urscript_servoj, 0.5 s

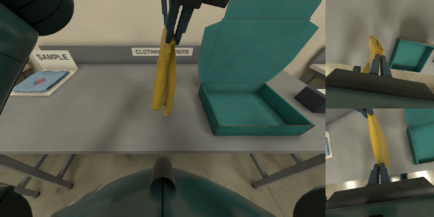R joints 148 25 -97 106 -62 80 83, 372 -21 324, 47 15 -87, 1 -99 -16, 6. L joints 123 -7 -87 30 -71 108 -136, 535 -18 328, 11 -11 -99, 1 -99 11, 6. Torso joints 290. Base. Head 0 45. Camera 111 0 380, 71 0 -71, 0 -100 0
servoj([2.5779, 0.4424, -1.6969, 1.8540, -1.0773, 1.3927, 1.4429]) # right
rq_move(240) # right
servoj([2.1448, -0.1295, -1.5175, 0.5212, -1.2338, 1.8918, -2.3807]) # left
rq_move(241) # left
set_torso([0.290])
set_base([0.000, 0.000, 0.0000])
set_head([-0.0005, 0.7871])

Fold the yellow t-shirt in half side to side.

servoj([2.5781, 0.4463, -1.6968, 1.8560, -1.0764, 1.3930, 1.4433]) # right
rq_move(243) # right
servoj([2.1452, -0.1355, -1.5186, 0.5128, -1.2353, 1.8920, -2.3851]) # left
rq_move(242) # left
set_base([0.000, 0.033, 0.0005])
